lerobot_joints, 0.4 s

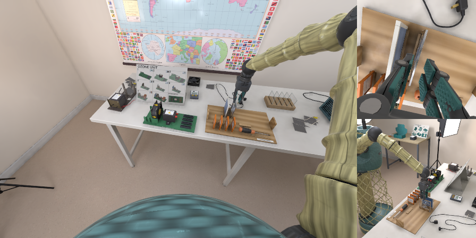R joints 126 28 10 78 -33 -51 20, 860 -455 160, 0 0 -100, -27 -96 0, 23. Torso joints 801. Camera 131 -5 731, 70 -4 -72, -5 -100 0
{"j1.pos": 125.7, "j2.pos": 28.4, "j3.pos": 10.4, "j4.pos": 78.0, "j5.pos": -32.7, "j6.pos": -51.1, "j7.pos": 20.0, "grip.pos": 20, "t1.pos": 801.2}

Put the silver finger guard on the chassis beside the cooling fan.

{"j1.pos": 123.1, "j2.pos": 28.6, "j3.pos": 11.0, "j4.pos": 77.7, "j5.pos": -33.8, "j6.pos": -49.0, "j7.pos": 20.8, "grip.pos": 20, "t1.pos": 800.6}
